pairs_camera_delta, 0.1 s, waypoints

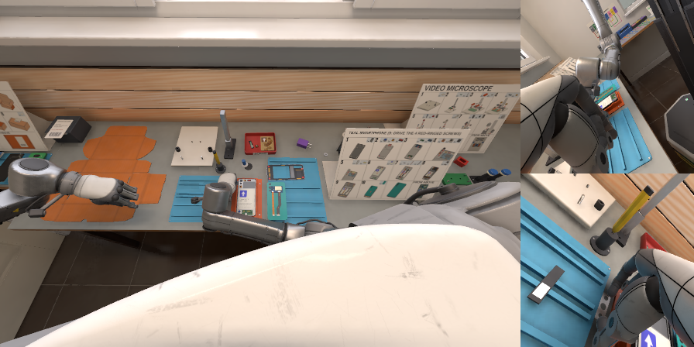R -129 75 815, 9 48 87, 3 -87 48, 19, tips 16 27 122, 17 76 123, 7 47 71, -11 45 63. L -407 101 614, 31 48 82, -95 15 27, 0, tips 23 -48 87, 19 -51 134, 6 -47 80, -11 -44 71. Base. Head -18 60. Camera 744, 0 -50 -87

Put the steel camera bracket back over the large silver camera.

R: position x=+1 y=-1 z=+3 rotation rx=-0.1 ry=-0.1 rz=-0.1 grip=-15 thumb thumb_x=+0 thumb_y=+4 thumb_z=+0 index index_x=+1 index_y=-6 index_z=-2 middle middle_x=+0 middle_y=+1 middle_z=-2 ring ring_x=+0 ring_y=+0 ring_z=+0 | L: position x=+0 y=+0 z=+0 rotation rx=+0.0 ry=-0.6 rz=+0.1 thumb thumb_x=+0 thumb_y=+0 thumb_z=+0 index index_x=+0 index_y=-1 index_z=+0 middle middle_x=+0 middle_y=+0 middle_z=+0 ring ring_x=+0 ring_y=+0 ring_z=+0 | base forward=+0 left=+0 turn_left=+0.0 | head pan=+0.1 tilt=+0.0
